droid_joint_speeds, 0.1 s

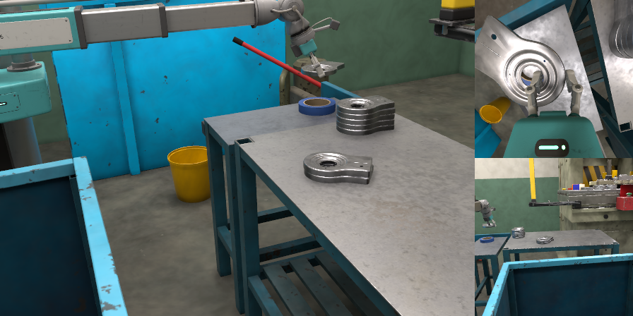R joints -82 180 214 -7 -65 16, 200 945 106, 17 40 -90, 93 -37 1, 35. Torso joints 377. Camera 1402 253 440, -87 31 -39, 36 93 -6

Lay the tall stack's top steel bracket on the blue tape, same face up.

[-0.05, -0.003, -0.004, 0.13, 0.04, -0.11, 1.00, 0.000]
